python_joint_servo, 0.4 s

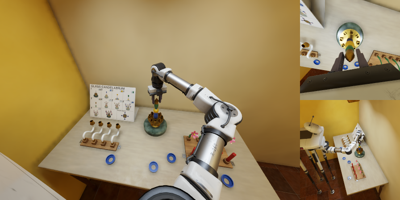R joints 25 97 -80 88 -83 100 -155, 762 189 1052, 0 0 -100, 64 -77 0, 37. Torso joints 677. Base. Camera 250 32 1481, 73 29 -62, 37 -93 0
arm.servo_j([0.430, 1.696, -1.398, 1.539, -1.453, 1.743, -2.704])
arm.gripper.move(0.037)
torso.move(0.677)
base.move(0.000, 0.000, 0.000)

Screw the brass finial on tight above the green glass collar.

arm.servo_j([0.429, 1.699, -1.401, 1.539, -1.450, 1.741, -2.641])
arm.gripper.move(0.000)
